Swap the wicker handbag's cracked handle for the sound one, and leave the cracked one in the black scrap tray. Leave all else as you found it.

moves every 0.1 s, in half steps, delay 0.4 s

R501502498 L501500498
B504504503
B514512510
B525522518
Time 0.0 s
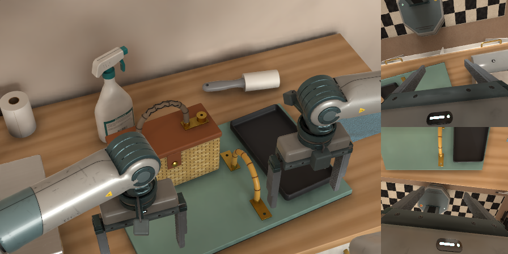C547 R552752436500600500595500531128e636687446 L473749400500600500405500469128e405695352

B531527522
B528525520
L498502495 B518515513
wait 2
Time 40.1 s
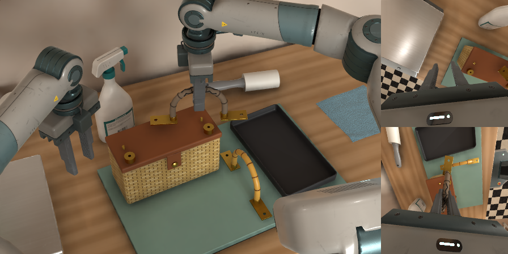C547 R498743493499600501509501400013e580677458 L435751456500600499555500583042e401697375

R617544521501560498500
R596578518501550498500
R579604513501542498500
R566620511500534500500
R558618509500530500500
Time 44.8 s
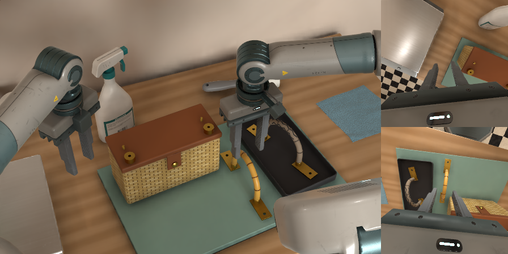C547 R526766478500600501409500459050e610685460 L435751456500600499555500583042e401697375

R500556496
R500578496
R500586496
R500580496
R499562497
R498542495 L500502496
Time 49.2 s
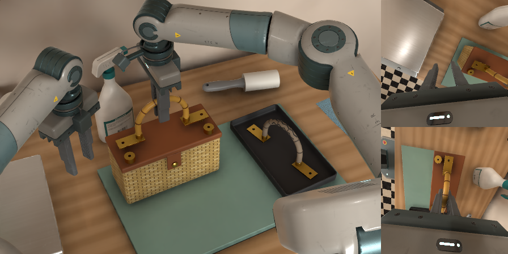C547 R477747488500600500455500590013e558675451 L434751456500600499555500583042e401697375

R501518494
R502516496
hold
R500504496
hold
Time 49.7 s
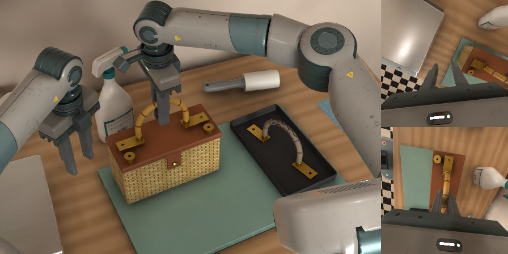C547 R477750488500600500456500590013e558677452 L434751456500600499555500583042e401697375

hold
R500502496500500500529 L517500506503500499500
R502502496 L536500514
R511504501 L566502529
R526502506 L587504540
R549504518 L600508546
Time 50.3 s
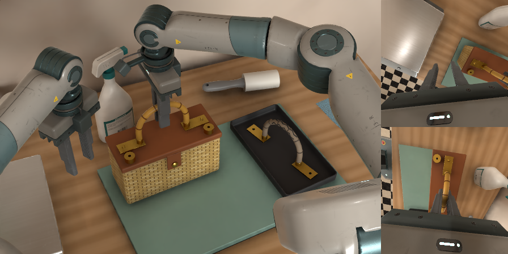C547 R477751488500600500456500590013e558678452 L435751456500600499555500583042e401697375

R570504529 L596512544
R587506537 L576512532
R590506539500498500500 L553510520
R584506534500484500500 L529506510
R571504527500466500500
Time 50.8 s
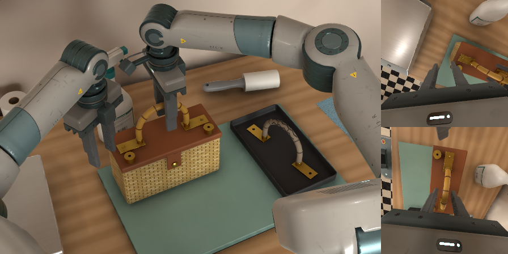C547 R481752490500600500456500590042e561678453 L448751463500600500555500583042e409697384

R551504515501434498500
R529502504501406498500
R513502493501380498500e478526500
R505500489500368500500
R502500487500362500500
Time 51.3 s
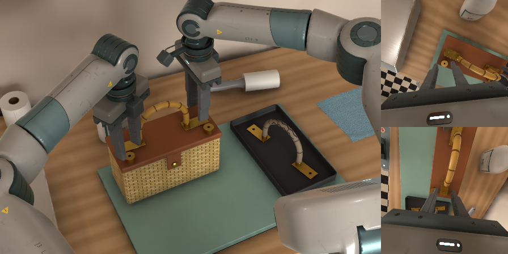C547 R498753498500600500452500588042e578678458 L459753469500600500555500583042e417698391

R500500487500360500500
R498500486500360500500 L500500496
R500500487500360500500
R500500487500360500500
R501500485500360500500
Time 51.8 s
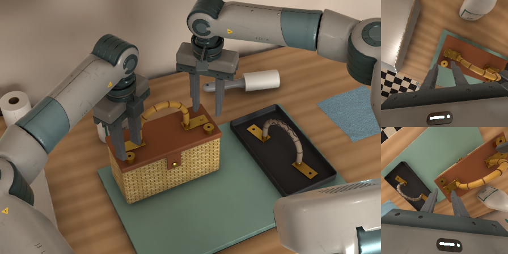C547 R503753499500600500402500518042e582679459 L459753469500600501555499583042e417698391

R500502487500360500500
R500500487500360500500
R500502487500360500500
R500500487500360500500
R498500486500360500500
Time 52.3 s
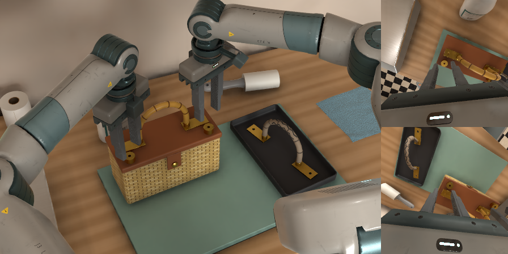C547 R503753497500600500427500431042e583682459 L459753469500600501555499583042e417698391

R498500486500360500500e471518499
R499500484500360500500
R500500487500358500500
R500500487500358500500
R500500487500360500500
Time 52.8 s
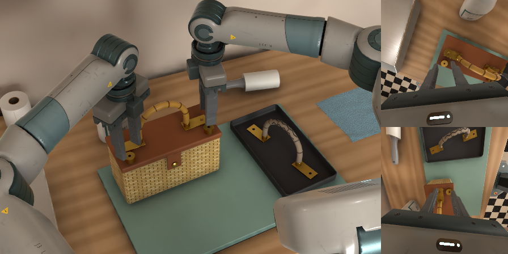C547 R503754495500600500534500406042e584684460 L459753469500600501555499583042e417698391

R500500487501360498500
R500500487501360498500
R500500487500364500500
R500500487500374500500
R501502489500398500500
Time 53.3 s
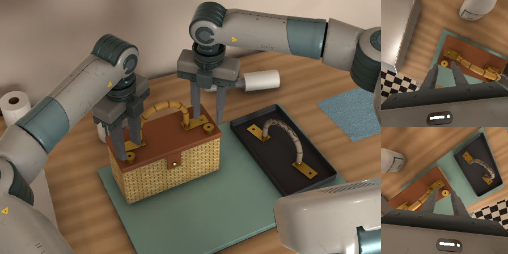C547 R503753493500600500596500473042e585685460 L459753469500600501555499583042e417698391

R500500491500428500500
R499500493500460500500
R498500495500482500500
R498500495
hold
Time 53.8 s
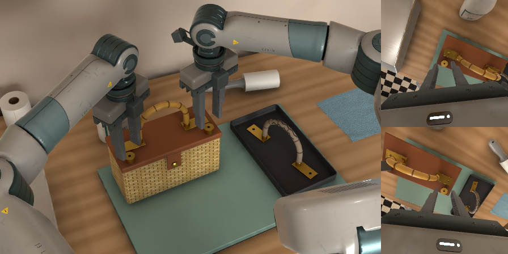C547 R504754491500600500570500571042e586687460 L459753469500600501555499583042e417698391

hold
R500508496501500498493 L500508496500500500493
R500518496 L500518496
R498530495 L500532496
R498536495 L502538496
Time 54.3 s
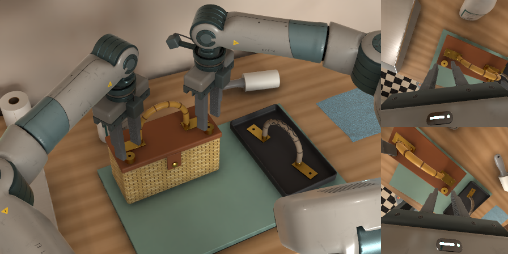C547 R504754491500600500556500583042e586687460 L459753469500600501555499583042e417698391

R498534495 L502536496
R500526496 L502526496
L499514497
R500506496502500501465 L500506496500500500465
hold
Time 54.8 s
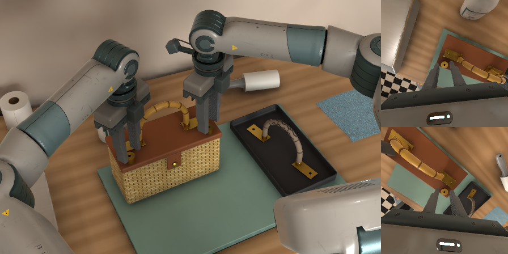C547 R504757491500600500556500583035e586689460 L459757469500600500555500583035e417700391

hold
hold
R498500495500502500500 L500500496500496500500
R498492495500508500500 L499494497500478500500
R497482496500514500500 L499488497500456500500
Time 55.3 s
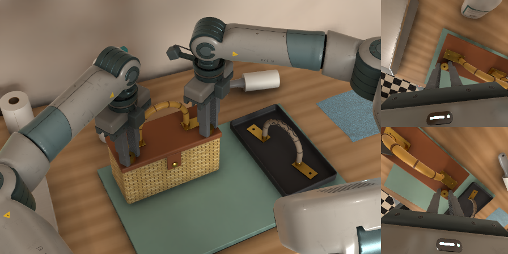C547 R504761491500600500556500583024e586691461 L459761469500600500555500583024e417702391

R495474506500524500500 L498478499501422498500
R490472515500532500500 L496474503501394498500
R481480529500538500500 L491478513500374500500
R477492537500538500500 L486486524500368500500
R479502532500528500500 L484494532500370500500
